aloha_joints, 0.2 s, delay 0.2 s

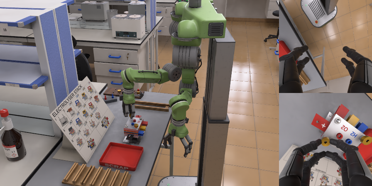R joints -37 -25 67 66 47 -131 -27, 393 30 123, 6 3 -100, -35 94 1, 18, tips 18 -16 146, 18 18 146, -18 6 142, -18 -5 142. L joints 78 -61 49 122 55 -142 -56, 113 347 131, 0 0 -100, -83 56 0, 93, tips 18 54 147, 18 -54 147, -18 -55 146, -18 55 147. Torso joints 831. Base. Camera 180 1517 1076, 8 -88 -48, -100 -8 -4
[1.356, -1.057, 0.848, 2.127, 0.968, -2.478, -0.980, 0.73, 0.018, 0.054, 0.147, 0.018, -0.054, 0.147, -0.018, -0.055, 0.146, -0.018, 0.055, 0.147, -0.638, -0.435, 1.169, 1.149, 0.820, -2.287, -0.466, 0.14, 0.018, -0.016, 0.146, 0.018, 0.018, 0.146, -0.018, 0.006, 0.142, -0.018, -0.005, 0.142, 0.831, 0.000, 0.000, 0.000]

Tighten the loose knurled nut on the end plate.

[1.354, -1.057, 0.848, 2.126, 0.967, -2.478, -0.978, 0.74, 0.018, 0.054, 0.147, 0.018, -0.055, 0.147, -0.018, -0.055, 0.146, -0.018, 0.055, 0.146, -0.642, -0.509, 1.338, 0.989, 0.742, -2.248, 0.415, 0.03, 0.018, -0.001, 0.140, 0.018, -0.006, 0.136, -0.018, -0.004, 0.137, -0.018, 0.005, 0.137, 0.831, 0.000, 0.000, 0.000]
